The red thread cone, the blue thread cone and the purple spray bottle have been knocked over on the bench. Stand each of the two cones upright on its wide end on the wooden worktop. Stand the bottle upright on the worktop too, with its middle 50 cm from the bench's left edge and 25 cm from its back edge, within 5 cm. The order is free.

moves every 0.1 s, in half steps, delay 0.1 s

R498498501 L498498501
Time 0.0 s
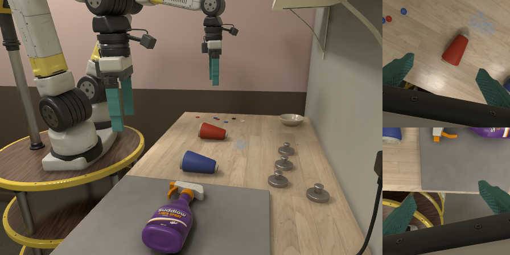C520 R458553403500600500501500400110e387462451 L520551509500600500501500400110e438472540

L499510498500502504500
L501526493499506509500
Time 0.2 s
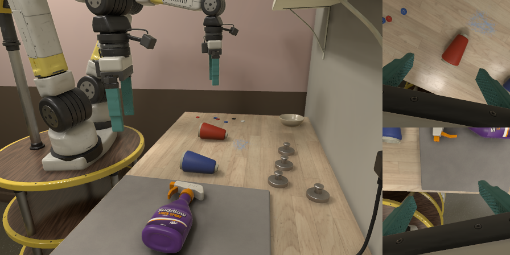C520 R458553403500600500501500400110e387462451 L520551509500600500501500400110e438472539

L506542487500510515500
L508552482502514521500
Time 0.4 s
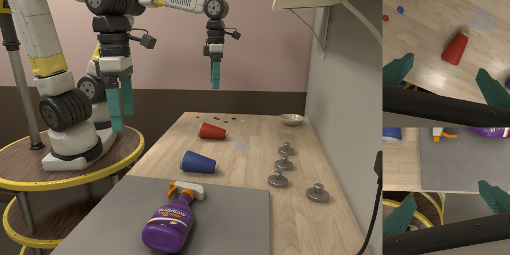C520 R458553403500600500501500400110e387462451 L521555508495600500498500400110e441473539

L509562479503516523500
L511570478502516525500
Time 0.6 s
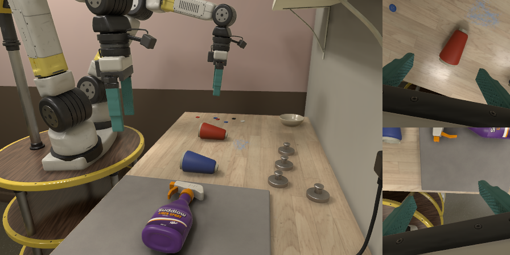C520 R458553403500600500501500400110e387462451 L523563505484599502490500400110e452480534

L509572479502516525500
L508572482503516525500
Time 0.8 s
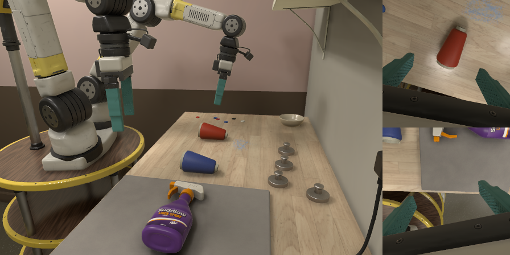C520 R458553403500600500501500400110e387462451 L524572503474597504484500401110e461488531

L505564485505514522500
L504554490505512517500
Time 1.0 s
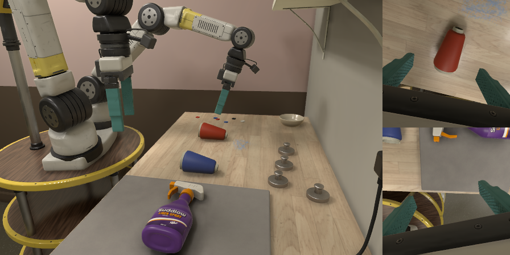C520 R458553403500600500501500400110e387462451 L525578501468594507480500402110e465492529

L502546495503510514500
L499540496503508512500
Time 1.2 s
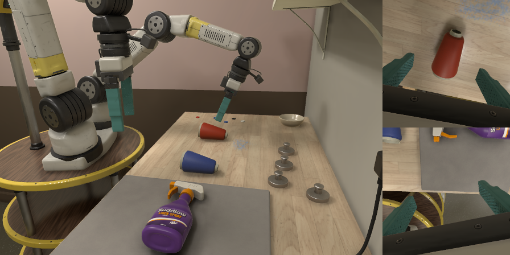C520 R458553403500600500501500400110e387462451 L526585500461591510475500403110e472502525

L499526498501506508500
L498510501
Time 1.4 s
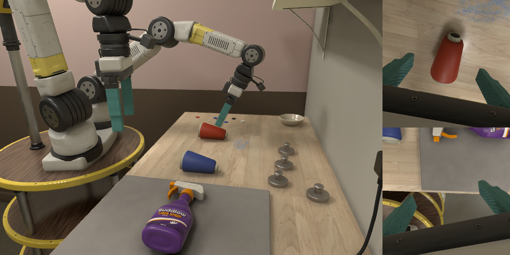C520 R458553403500600500501500400110e387462451 L525588499458590512473500404110e474504524

hold
hold
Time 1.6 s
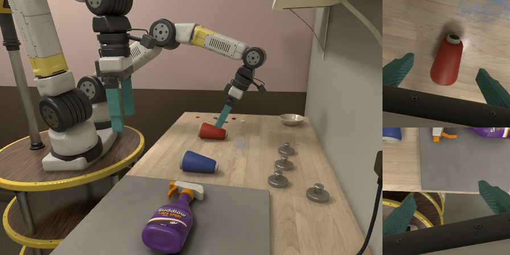C520 R458553403500600500501500400110e387462451 L526588499458590512472500404110e475506523

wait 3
L496498501
hold
L497498503
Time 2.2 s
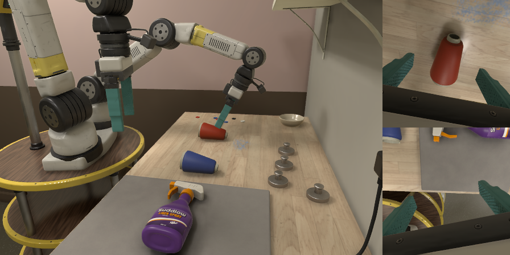C520 R458553403500600500501500400110e387462451 L525588499458590512472500404110e475505524

hold
hold
L493508503502500506500
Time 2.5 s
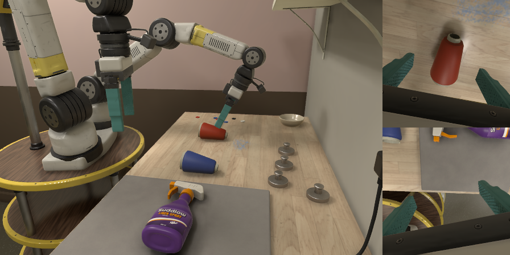C520 R458553403500600500501500400110e387462451 L525588500458590512472500404110e475505524

L486518503505500513500
L483528505507500517500
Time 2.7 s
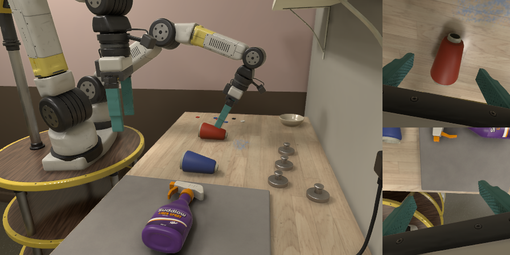C520 R458553403500600500501500400110e387462451 L525590500455588513472500404110e477509523

L481532506506500519500
L479534506505498517500
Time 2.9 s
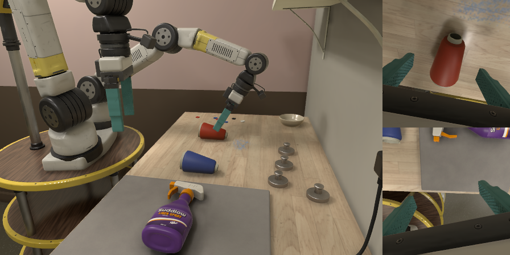C520 R458553403500600500501500400110e387462451 L523593500449585515472501404110e479514521

L481536506504498516500
L484532504503500514500
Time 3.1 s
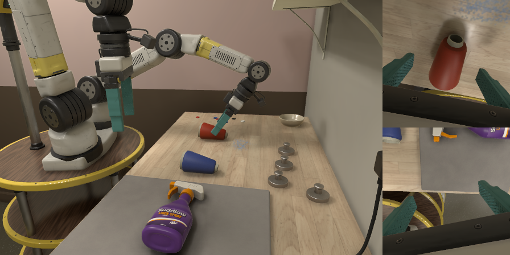C520 R458553403500600500501500400110e387462451 L521596501444582516473501404110e480516521

L489528504502500510460
L491522504502500506460
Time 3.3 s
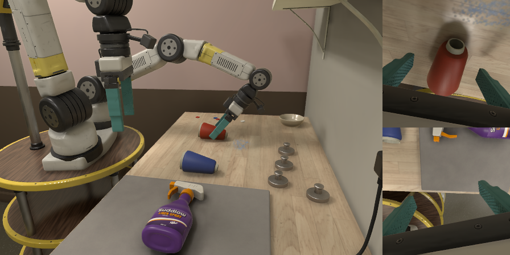C520 R458553403500600500501500400110e387462451 L520600501440578517473500404110e482520520

L493516505501500504460
L494508502501500502460
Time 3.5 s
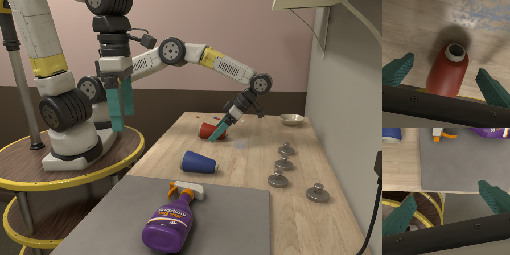C520 R458553403500600500501500400110e387462451 L519603501438576518473500404108e483523519

L497502503500500500460
L496498501500500500460
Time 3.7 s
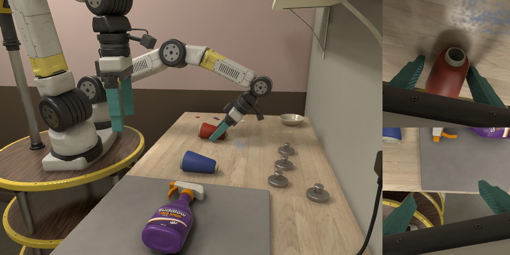C520 R458553403500600500501500400110e387462451 L519604501437576518473501404058e484524519

L497498503500500500490
L498498501500500500490
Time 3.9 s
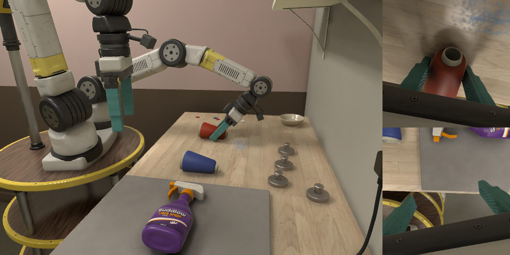C520 R458553403500600500501500400110e387462451 L519604501437576518473501404055e484524519

L498498501500500500490
hold
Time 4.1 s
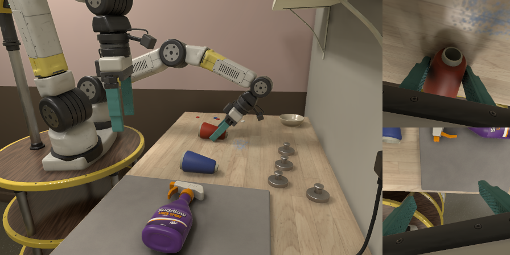C520 R458553403500600500501500400110e387462451 L519604501437576518473501404055e484524519

hold
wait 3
L499490503498504494500
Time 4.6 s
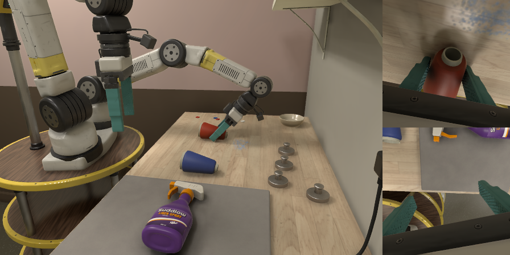C520 R458553403500600500501500400110e387462451 L519604501437575518473501404055e484524519

L501484502495508487500
L503478501493510481500
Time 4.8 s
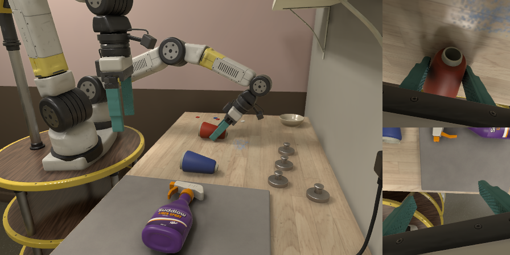C520 R458553403500600500501500400110e387462451 L519603501440578519471500404055e483522519

L505476502491514478500
L508478503490516474500
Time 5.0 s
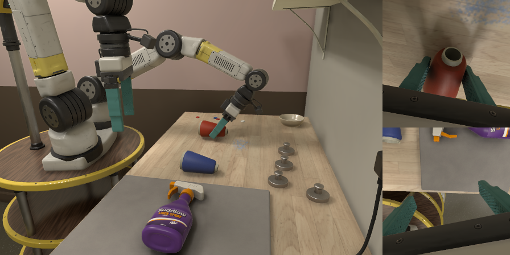C520 R458553403500600500501500400110e387462451 L519601501447583519467500406055e480516521

L507480501488518470500
L509482501486518471500
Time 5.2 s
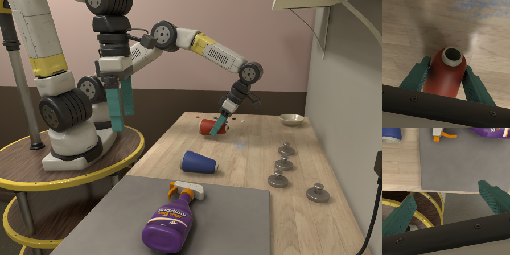C520 R458553403500600500501500400110e387462451 L520599501457588518461500408055e476508522

L509482501484518472500
L509484501484518472500
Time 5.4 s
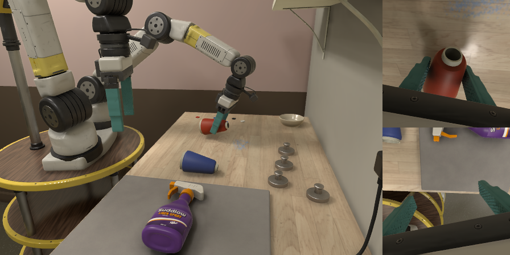C520 R458553403500600500501500400110e387462451 L522596501471595515452500412055e469497527

L508486499484516472500
L510488498482516473500
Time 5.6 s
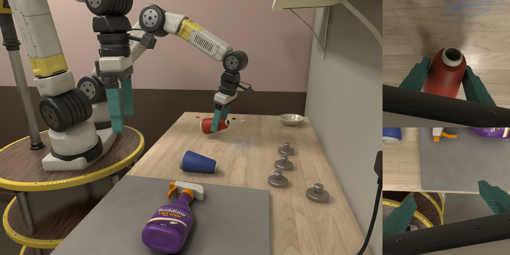C520 R458553403500600500501500400110e387462451 L523595501480597512448500415055e466493528

L510488498481518473500
L508488499481518475500
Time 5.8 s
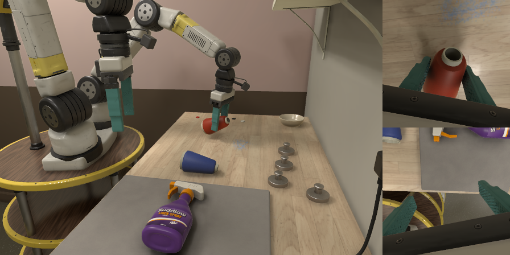C520 R458553403500600500501500400110e387462451 L524594501491599506442500418055e461488532

L508488499481518475500
L507490497479518476500
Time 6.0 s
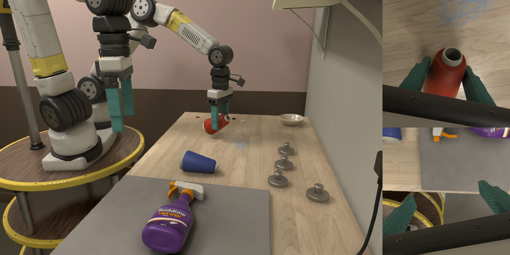C520 R458553403500600500501500400110e387462451 L526593500503600497435500424055e455482538

L507490497478518477500
L507490497476518477500
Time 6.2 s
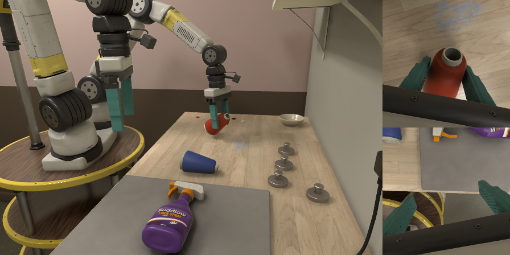C520 R458553403500600500501500400110e387462451 L526593500510599491431500427055e453481540

L507490497476518477500
L505492496475518480500
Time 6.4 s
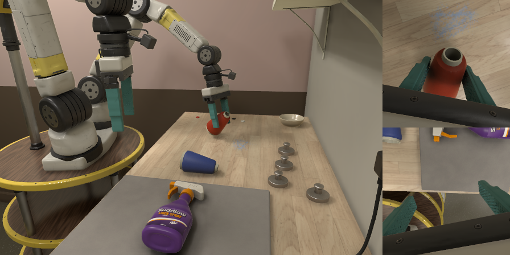C520 R458553403500600500501500400110e387462451 L528592499518597481426500433055e450479546

L504492494475518480500
L504494494475518480500
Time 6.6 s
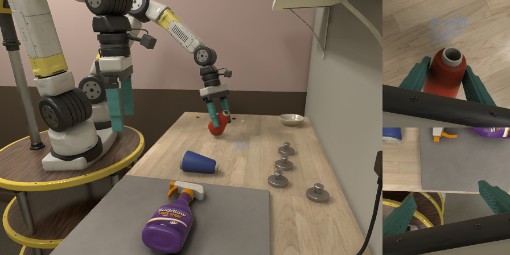C520 R458553403500600500501500400110e387462451 L528591498525591468421500439055e448478555

L505494496474518483500
L505494496472518483500
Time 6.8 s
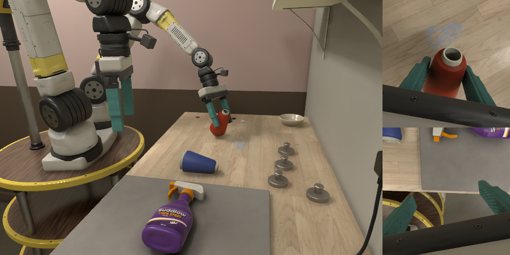C520 R458553403500600500501500400110e387462451 L529591498528587460417501444055e448479559

L502494495470518484500
L502496495470518484500
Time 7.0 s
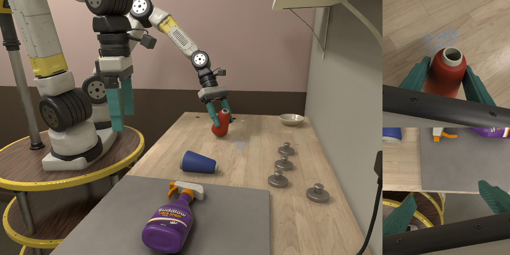C520 R458553403500600500501500400110e387462451 L530590497530579446413500451055e449486575

L502496495471518486500
L500498496473516487500
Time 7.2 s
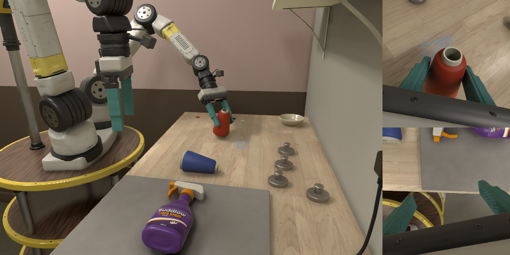C520 R458553403500600500501500400110e387462451 L530590497531573439411500455055e450490581

L500500496476514488500
L499502496479512491500
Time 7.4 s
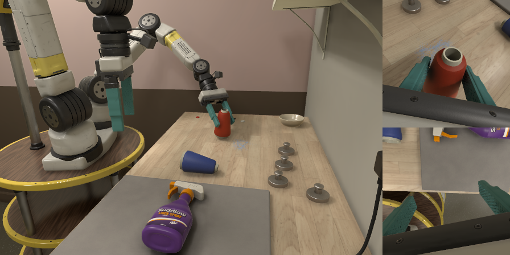C520 R458553403500600500501500400110e387462451 L530590496530565430408500461055e452499592

L499504496483510494500
L499506496488508496500
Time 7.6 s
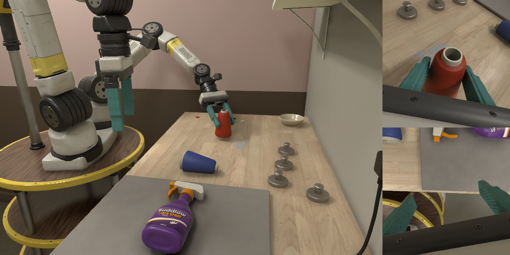C520 R458553403500600500501500400110e387462451 L531590496528557423406500465055e454512602

L497506499492504497500
hold
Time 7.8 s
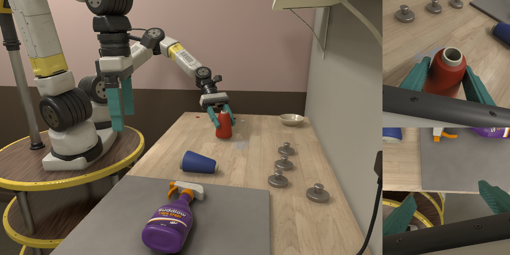C520 R458553403500600500501500400110e387462451 L531591496528555421406500467055e454514603

hold
hold
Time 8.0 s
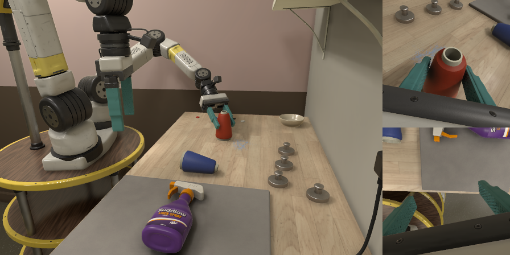C520 R458553403500600500501500400110e387462451 L531591496528554421406500467055e454517605

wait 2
L497500499
L497500497500502500500
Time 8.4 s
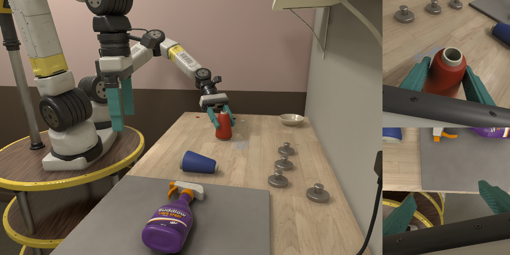C520 R458553403500600500501500400110e387462451 L531591496528554421406500467055e454516605

hold
hold
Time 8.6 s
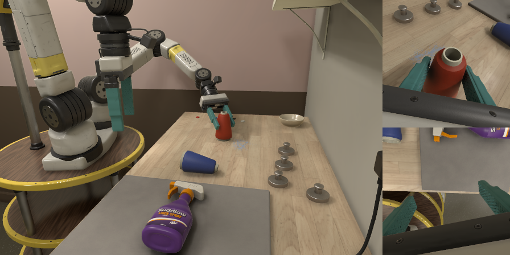C520 R458553403500600500501500400110e387462451 L530592495527554421405500468055e455517605

hold
L498500501
L498506501
L498510501
L498498501
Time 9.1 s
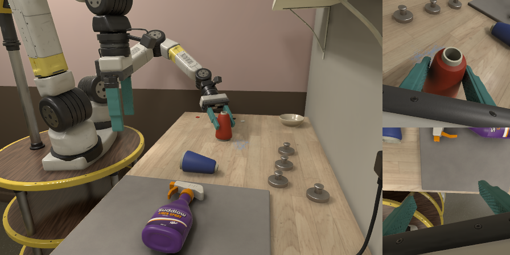C520 R458553403500600500501500400110e387462451 L530592495527554421405500468055e455517605

hold
hold
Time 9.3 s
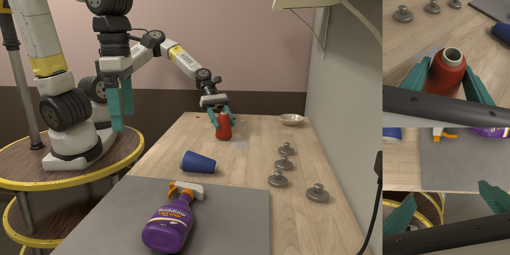C520 R458553403500600500501500400110e387462451 L531592495527554421405500468055e455517605

L497498499
hold
hold
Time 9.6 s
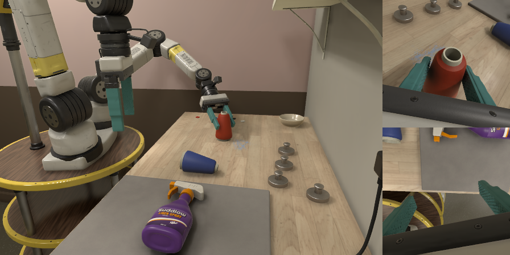C520 R458553403500600500501500400110e387462451 L531592495527554421405500468055e455517605

R515510509500502506500 L497498499498500501540
R532520521500506511500 L497498499498500501540
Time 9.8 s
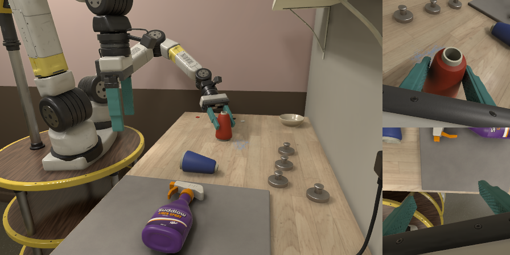C520 R458553403499600500501500400110e387462451 L530592495527554420405500468055e455517605

R549528530500508517500 L500500500500500500540
R558532537500508522500 L498500501500500500540
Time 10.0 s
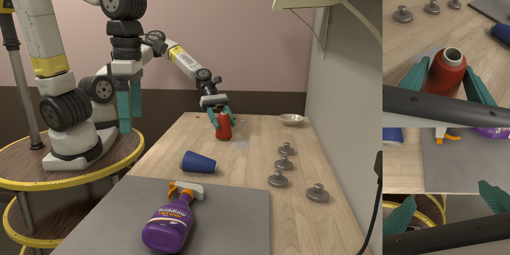C520 R465557407492600500497500400110e396463446 L530592495527554420405500468080e455517605

R568536541500510522500 L498498501500500500530
R572538544503510523500
